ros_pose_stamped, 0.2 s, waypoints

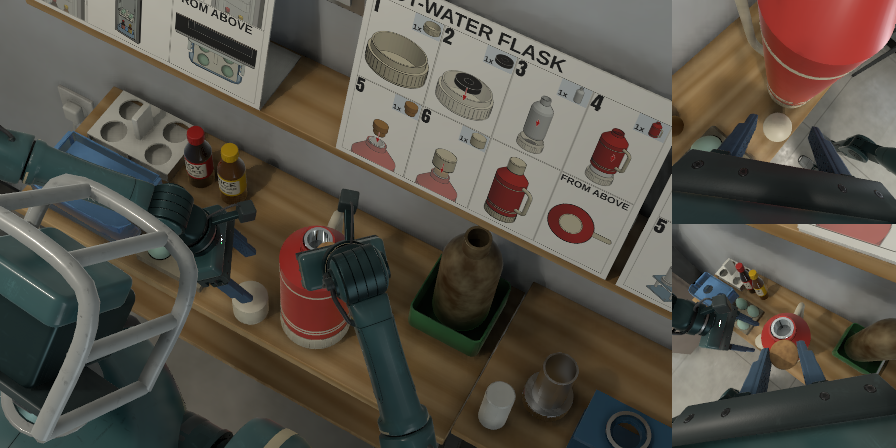R 463 -74 305, 43 43 -80, 72 -70 1, 36. L 454 67 131, 24 -42 -87, -88 -48 -1, 71. Base. Camera -223 -440 1665, 46 24 -85, 50 -87 3
right_pose: {position: {x: 0.4629, y: -0.0743, z: 0.3050}, orientation: {x: -0.872, y: -0.370, z: -0.296, w: 0.121}}
right_gripper: {position: 0.0358}
left_pose: {position: {x: 0.4541, y: 0.0674, z: 0.1308}, orientation: {x: 0.832, y: -0.495, z: 0.218, w: 0.124}}
left_gripper: {position: 0.0713}
base: {forward: 0.0000, left: 0.0000, turn_left: 0.000}

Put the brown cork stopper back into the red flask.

right_pose: {position: {x: 0.4629, y: -0.0736, z: 0.3049}, orientation: {x: -0.874, y: -0.366, z: -0.296, w: 0.119}}
right_gripper: {position: 0.0249}
left_pose: {position: {x: 0.4398, y: 0.0822, z: 0.0858}, orientation: {x: 0.875, y: -0.372, z: 0.286, w: 0.117}}
base: {forward: 0.0003, left: -0.0002, turn_left: 0.000}
